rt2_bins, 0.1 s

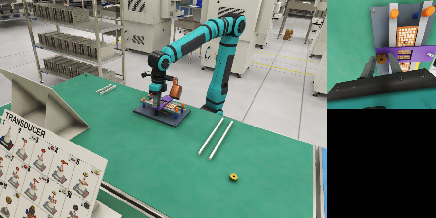R 431 -317 888, 1 -1 -100, -98 18 -1, 39. Camera 1453 -149 1460, -86 -11 -50, -16 99 6

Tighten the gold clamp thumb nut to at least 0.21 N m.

0 128 128 128 127 128 167 166
